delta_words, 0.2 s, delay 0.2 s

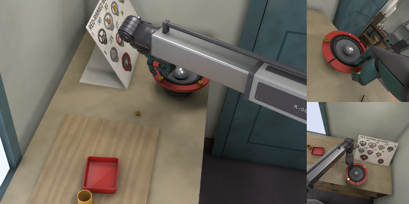R 87 924 1110, 1 100 1, 99 -1 16, 25, tips 15 28 122, 24 67 123, 6 68 123, -8 31 78, -18 32 70. Base. Camera 1059, 5 70 72, 100 -7 0

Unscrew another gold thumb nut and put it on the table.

R right 3 down 1 near 1 tipaway 0 open 1t500500500i500500500m500500500r500500500l500500500 B500500500
